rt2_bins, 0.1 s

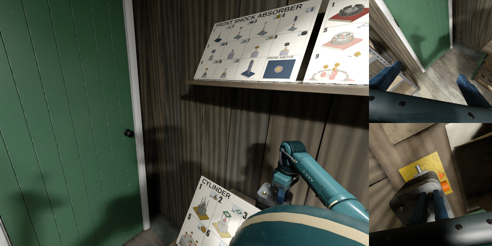R 138 -711 229, 0 0 -100, 26 97 0, 13. L 419 265 499, 68 -51 -53, -73 -55 -41, 110. Base. Head -50 17. Camera 90 -72 693, 62 -73 -29, -76 -64 0

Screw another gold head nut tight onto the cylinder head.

0 128 128 128 128 128 128 190 128 128 128 128 128 128 0 128 128 128 128 128
